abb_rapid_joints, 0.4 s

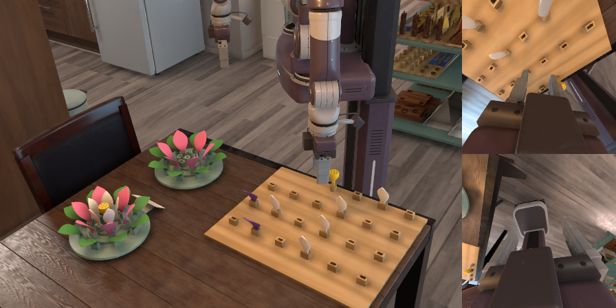R joints -11 5 24 126 0 26 11, 322 -136 212, 0 0 -100, 0 -100 0, 94. L joints 87 13 37 118 4 13 -89, 75 456 131, 1 -2 -100, 5 -100 2, 44. Torso joints 710. Base. Camera 239 1498 872, 5 -84 -54, -100 -1 -7
T_ROB_R: MoveAbsJ [-11.1,4.8,23.6,126.1,0.1,25.7,11.0], vmax, fine, tool0;
T_ROB_R: g_MoveTo 94.0;
T_ROB_L: MoveAbsJ [87.4,13.3,36.8,118.1,3.9,12.7,-88.6], vmax, fine, tool0;
T_ROB_L: g_MoveTo 43.6;
Set_torso [709.8];
Set_base [0.0,0.0,0.0];

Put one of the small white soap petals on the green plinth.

T_ROB_R: MoveAbsJ [-11.2,4.8,23.6,126.1,-0.1,25.6,11.2], vmax, fine, tool0;
T_ROB_L: MoveAbsJ [106.2,16.3,35.4,113.9,-0.3,14.9,-69.0], vmax, fine, tool0;
Set_base [0.1,-0.1,0.0];
